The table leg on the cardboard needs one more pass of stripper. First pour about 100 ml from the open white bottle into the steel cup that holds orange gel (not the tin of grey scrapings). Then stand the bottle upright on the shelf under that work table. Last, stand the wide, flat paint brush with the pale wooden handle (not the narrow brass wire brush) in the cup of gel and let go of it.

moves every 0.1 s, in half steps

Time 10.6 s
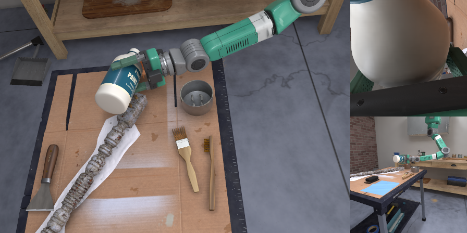C558 R439677390405502470506599486090e573654439

hold
hold
hold
hold
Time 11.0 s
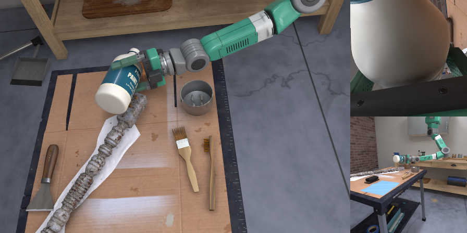C558 R440677390405502470506599486090e573654439

hold
hold
hold
hold
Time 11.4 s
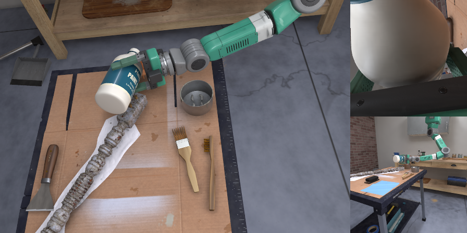C558 R440677390405502470506599486090e573654439

hold
hold
hold
hold
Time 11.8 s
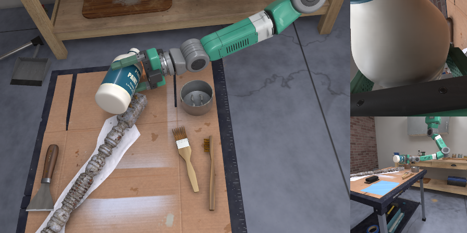C558 R440677390405502470506599486090e573654439

R500494500495500502500
R502492501492500503500
hold
hold
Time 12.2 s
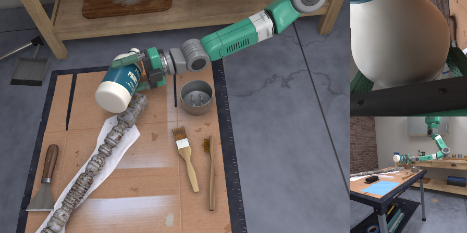C558 R440676391405500469505598483090e574654440

hold
hold
hold
hold
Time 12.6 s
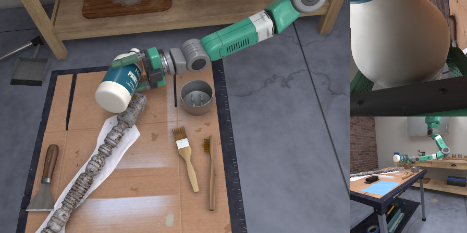C558 R440676391405500470505598483090e574654440

hold
hold
hold
hold
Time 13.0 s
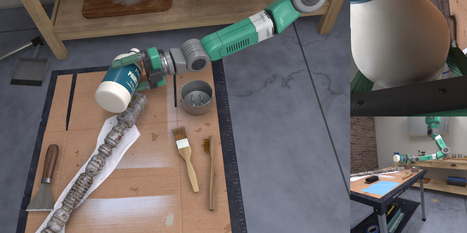C558 R440676391405500470505598483090e574654440

hold
hold
hold
hold
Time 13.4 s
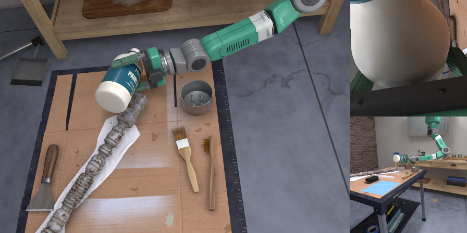C558 R440676391405500470505598483090e574654440

R498506499507500499500
R499512497515500497500
R498520495526500493500
R499520493533500492500
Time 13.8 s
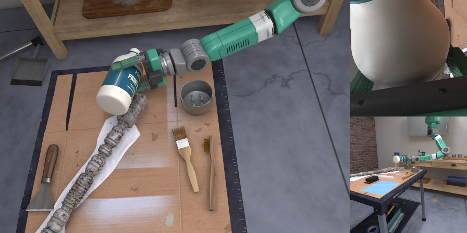C558 R440678390405504470507599492090e574654438

R498514495536500492500
R499502497539500491500
R499488497540500492500
R501478498540500492500
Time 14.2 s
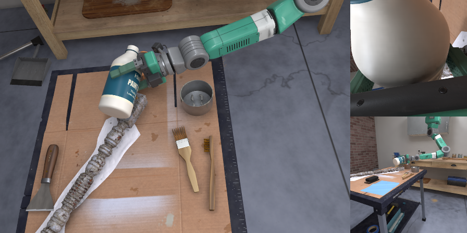C558 R440679389406518473513597518090e574651435

R500470500539500491500
R499464502538500493500e505480478
R499462502538500493500e503478472
R502460501538500493500e504474471
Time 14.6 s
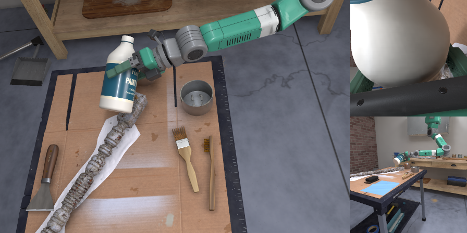C558 R440674390407529478518589541090e575647431

R510462503538500493500e509466471
R524464501539500493500
R556474497538498493500
R587484493535498493500
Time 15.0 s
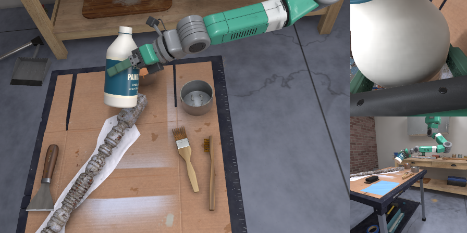C558 R444667390409540488523572565090e579638425

R611496490531498493500
R620502486525498495500
R622502487524498497500
R621502489524498497500
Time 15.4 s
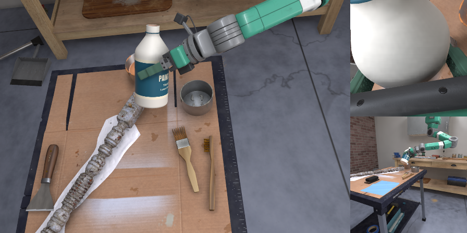C558 R466667388411545495525557579090e593626433

R621502489524498497500
R622504487522496496500
R624504488522496496500
R624504488522498496500
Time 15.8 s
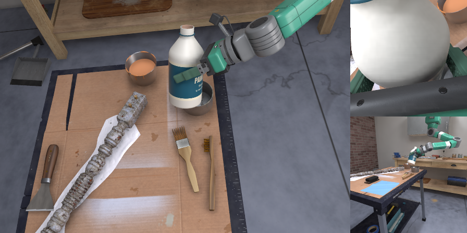C558 R486667387412547501524544586090e600625448

R625504486524498497500e523476539
R622506487522498496500
R622504487523496494500
R624504488525498495500
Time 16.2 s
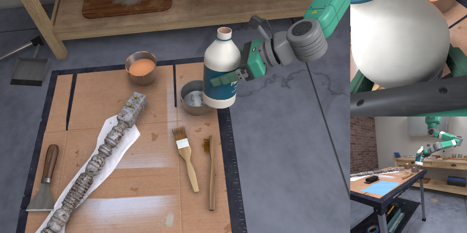C558 R512668385413549508524527593090e604621454

R624510488525498495500
R619520488525498495500e506478497
R602540490523496494500e500488487
R581558495522498496500e494502481
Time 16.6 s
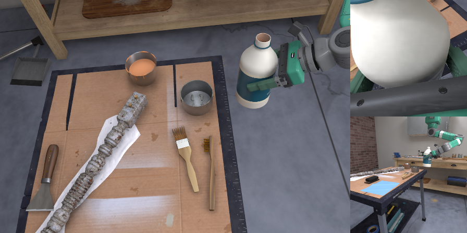C558 R534671383415550516523509597090e605617454

R553562498515498497500
R531552500511498497500
R513532500
hold
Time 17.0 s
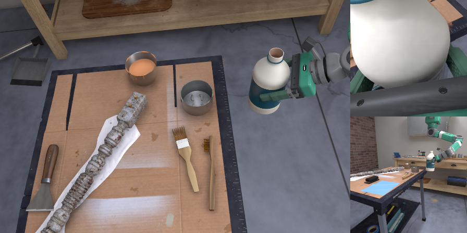C558 R542681383415550519522501597090e603620452

hold
hold
hold
R500504500
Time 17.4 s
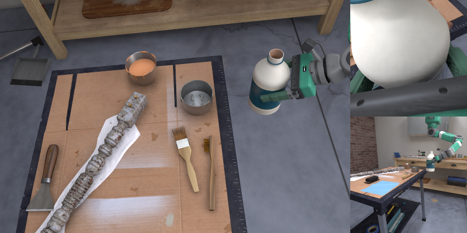C558 R542681383416550519522501597090e603620452

R500512500502500501500e499510497
R500522500e499522497
R500534500e501534498
R501542498e500542500
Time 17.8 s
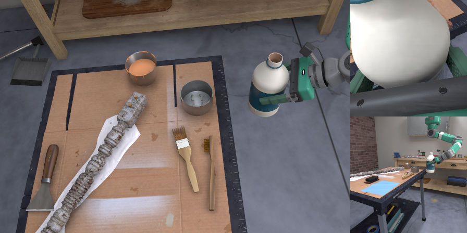C558 R542685383415550519522500597090e603624451

R501552498e498550499
R501552498e498550499
R500552500e500550500
R500550500e500550500
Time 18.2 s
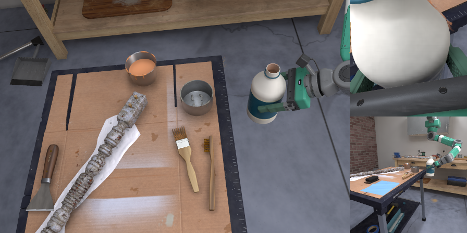C558 R542694383415550519522500597090e603633451

R500548500e500550500
R500546500e500548500
R500542500e502544501
R502546501e502548501
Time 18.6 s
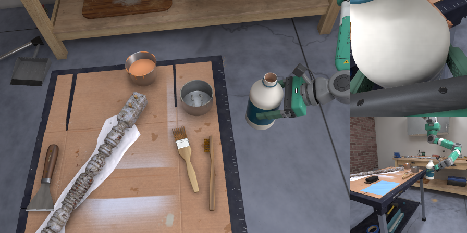C558 R542704383415550519522500597090e603643451

R500550500e500552500
R501550498e500550500
R501546498e500548500
R501546498e500548500
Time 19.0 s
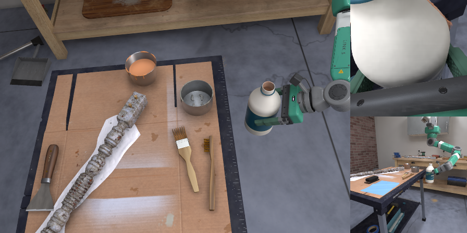C558 R542714383415550519522500597090e603652451

R502546501e500548500
R500546500e500546500
R500544500e502544501
R500546500e500548500
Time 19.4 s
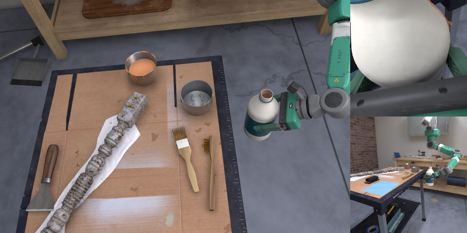C558 R542722383415550519522500597090e603661451

R500546500e500548500
R501546498e500548500
R501546498e500548500
R501540498e502544501
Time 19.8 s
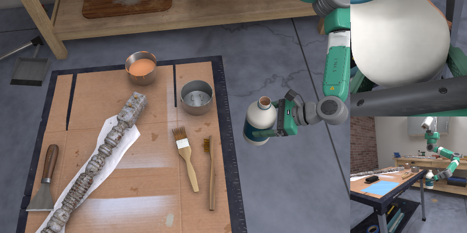C558 R542733383415550519522500597090e603670451

R500532500e504538502
R500520500e504526502
hold
hold
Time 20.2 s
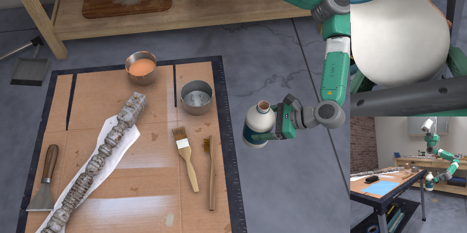C558 R542737383415550519522500597090e603676451

hold
hold
hold
hold
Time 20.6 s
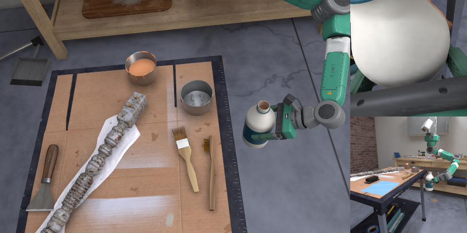C558 R542737383415550519522500597090e603676451

hold
hold
hold
hold
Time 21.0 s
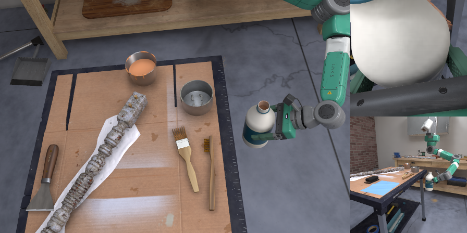C558 R542737383415550519522500597090e603676451

hold
R500522500
R497546501
R492576503
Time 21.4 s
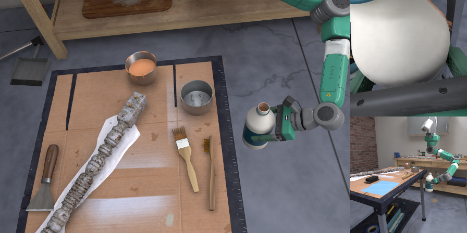C558 R542740383416550519522500597090e602678451

R487596502
R488612501e465556477
R488618501e458556472
R487618502e454556467
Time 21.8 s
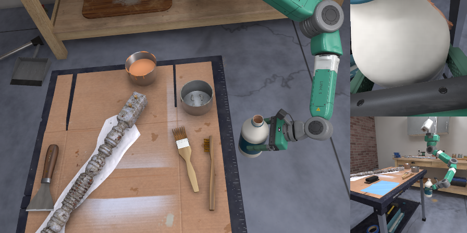C558 R540761383415549519522500597090e596689447

R485618503
R475616505499500497500
R464612508
R447602511
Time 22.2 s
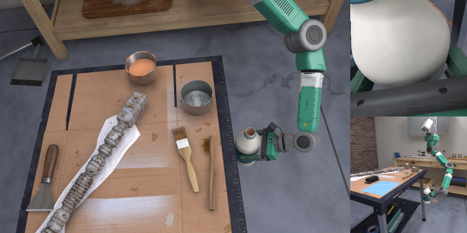C558 R536781384415550520523500597090e585701441

R431594516e439550479
R416578519e448542487
R403564522e454538497
R395544524e465532507
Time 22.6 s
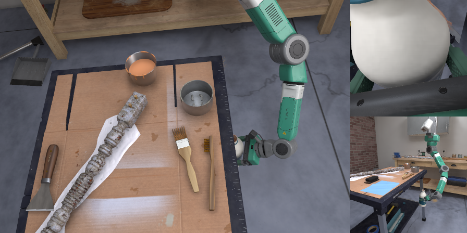C558 R522798387416550519523500597090e573710438

R390530526e472526510
R387520527e477524510
R387514527e476522508
R387510527e471522503
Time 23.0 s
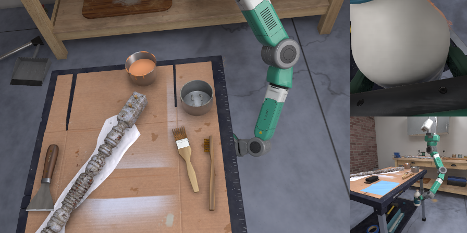C558 R498805393416550519523500597090e568715440

R387512527e464522499
R398524523e453526496
R415536521e444530496
R449542512e445526494
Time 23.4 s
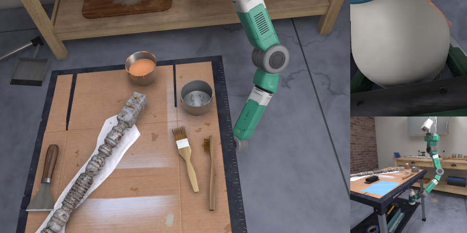C558 R478809398416550520523500597090e559720440

R478542504e452520493
R496528498e471510494
hold
hold
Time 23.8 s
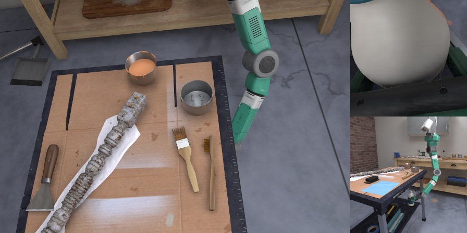C558 R475815398416550519522500597090e553722439

R502498501
hold
R500500500
R500504500
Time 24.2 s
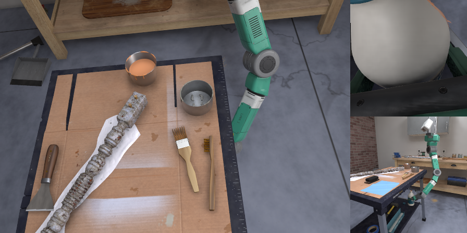C558 R475815398416550519523500597090e553722439

R500508500
R500508500
R500508500
R501510498
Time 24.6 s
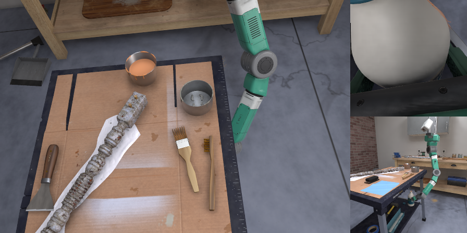C558 R475817398416550519523500597090e551723438

R501510498
R500510500
R500498500
R501498498
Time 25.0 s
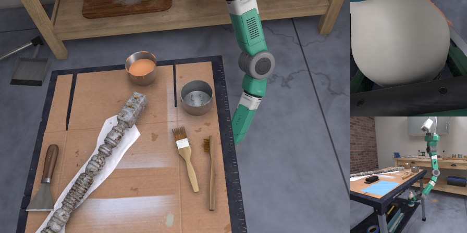C558 R475818398416550519523500597090e549723438

hold
hold
hold
hold
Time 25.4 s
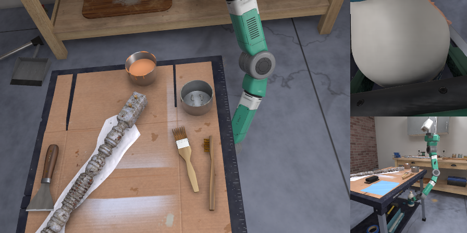C558 R475818398416550519523500597090e550723438

hold
hold
hold
hold
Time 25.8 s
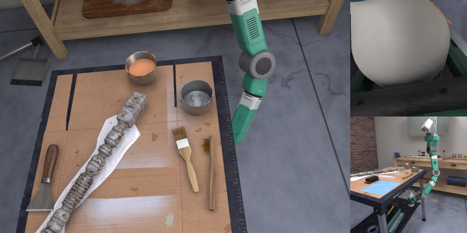C558 R475818398416550519523500597090e550723438

hold
hold
hold
hold
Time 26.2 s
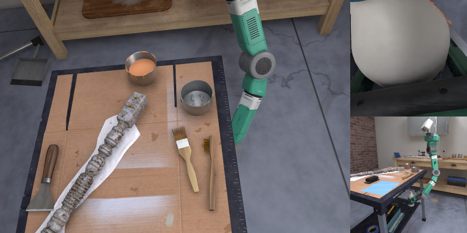C558 R475818398416550519523500597090e550723438

hold
hold
hold
hold
